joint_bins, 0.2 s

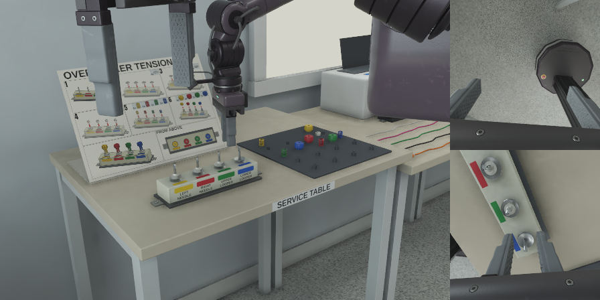R joints 98 39 -114 97 -70 4 105, 490 -191 958, 0 0 -100, 67 -74 0, 29. L joints 28 137 -11 131 -77 46 120, 286 395 1220, 0 0 -100, 0 -100 0, 110. Torso joints 809. Base. Camera 37 742 1308, 42 -84 -34, -90 -43 -3

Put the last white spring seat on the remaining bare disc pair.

139 156 118 142 128 128 113 66 127 131 130 125 126 132 125 255 123 128 128 128
